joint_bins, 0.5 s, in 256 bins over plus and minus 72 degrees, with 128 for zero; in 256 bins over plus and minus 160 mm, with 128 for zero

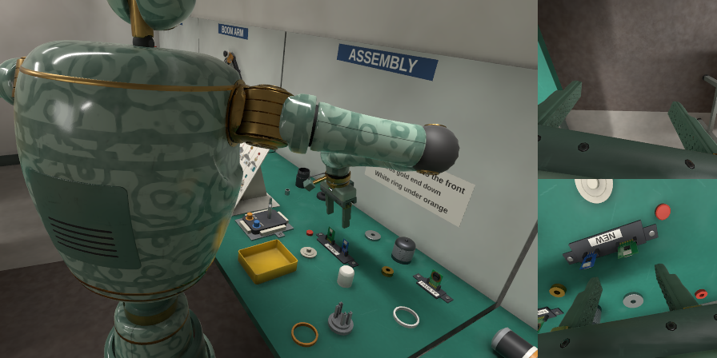R joints 69 82 -93 123 82 -83 124, 352 -408 100, 13 -15 -98, 77 64 0, 68. L joints 71 76 -74 112 114 -103 91, 401 400 181, 0 1 -100, -42 91 1, 110. Torso joints 372. Base. Camera -535 -384 623, 88 19 -44, 25 -97 8

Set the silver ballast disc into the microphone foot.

128 115 125 75 137 149 105 157 128 128 128 128 128 129 128 255 129 128 128 128
